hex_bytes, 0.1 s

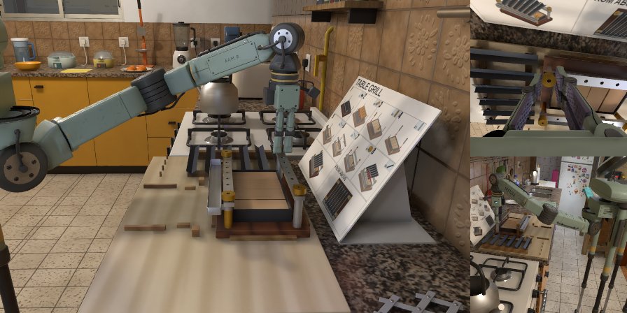R 115 285 892, 0 100 0, 15 0 -99, 23. Base. Camera 401, 0 34 94, 100 -1 0

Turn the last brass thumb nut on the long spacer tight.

8008008008018026ACB8D800800800
